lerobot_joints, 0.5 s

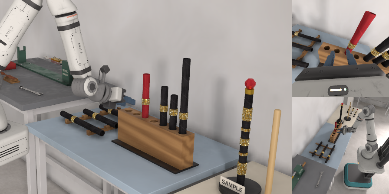R joints 53 26 140 -46 -54 -9, 456 -317 191, 87 -21 -44, -7 -95 30, 37. Torso joints 488. Camera -929 -1235 720, 82 50 -29, 53 -85 3
{"j1.pos": 53.4, "j2.pos": 26.5, "j3.pos": 139.7, "j4.pos": -45.8, "j5.pos": -53.9, "j6.pos": -8.7, "grip.pos": 34, "t1.pos": 487.7}

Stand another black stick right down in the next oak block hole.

{"j1.pos": 35.5, "j2.pos": 21.6, "j3.pos": 136.6, "j4.pos": -34.6, "j5.pos": -29.3, "j6.pos": -18.9, "grip.pos": 34, "t1.pos": 487.7}
